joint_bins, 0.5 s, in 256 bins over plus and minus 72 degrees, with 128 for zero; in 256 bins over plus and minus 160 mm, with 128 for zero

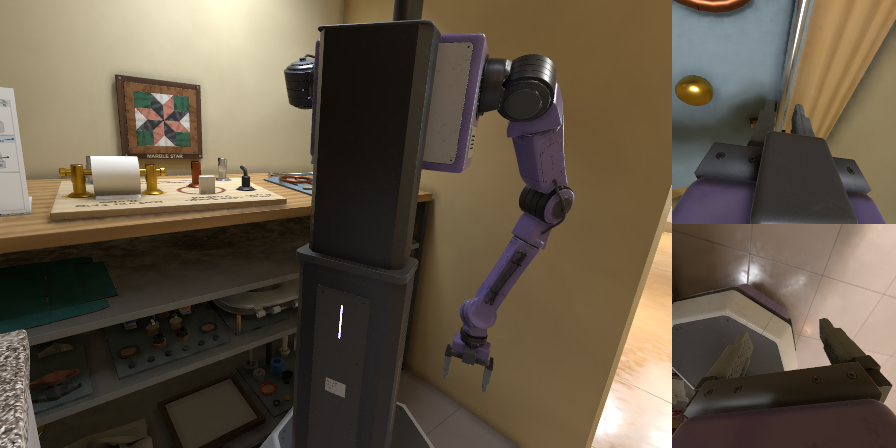R joints 38 22 40 62 -147 -25 118, 199 -242 420, 0 0 -100, 0 -100 0, 94. L joints 111 -4 -41 67 45 -47 134, 622 504 924, 17 35 -92, 39 84 39, 27. Torso joints 761. Base. Camera -738 -235 1082, 88 40 -27, 43 -90 7

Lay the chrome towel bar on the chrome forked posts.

128 128 128 128 128 128 128 255 116 134 129 117 128 131 129 73 128 128 128 128
